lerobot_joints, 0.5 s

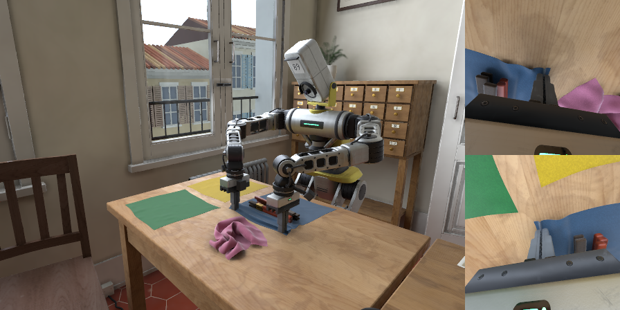R joints 86 8 -96 55 90 -81 -41, 554 -43 753, 1 0 -100, -100 2 -1, 2. L joints 84 27 -93 63 88 -83 -55, 565 187 753, 0 0 -100, 100 -2 0, 2. Torso joints 273. Base. Camera 1269 690 1210, -67 -70 -24, -72 69 -1
{"right_j1.pos": 85.6, "right_j2.pos": 7.6, "right_j3.pos": -96.2, "right_j4.pos": 55.2, "right_j5.pos": 90.1, "right_j6.pos": -81.4, "right_j7.pos": -40.8, "right_grip.pos": 2, "left_j1.pos": 84.4, "left_j2.pos": 26.8, "left_j3.pos": -93.3, "left_j4.pos": 62.8, "left_j5.pos": 87.9, "left_j6.pos": -82.6, "left_j7.pos": -55.1, "left_grip.pos": 2, "t1.pos": 272.9, "forward.pos": 0.0, "left.pos": 0.0, "turn_left.pos": 0.0}

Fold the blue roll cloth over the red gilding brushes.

{"right_j1.pos": 86.9, "right_j2.pos": 10.1, "right_j3.pos": -96.5, "right_j4.pos": 61.6, "right_j5.pos": 87.9, "right_j6.pos": -80.0, "right_j7.pos": -36.7, "right_grip.pos": 0, "left_j1.pos": 85.3, "left_j2.pos": 29.8, "left_j3.pos": -93.3, "left_j4.pos": 69.1, "left_j5.pos": 85.8, "left_j6.pos": -81.0, "left_j7.pos": -51.5, "left_grip.pos": 0, "t1.pos": 272.7, "forward.pos": 0.3, "left.pos": 0.0, "turn_left.pos": 0.0}
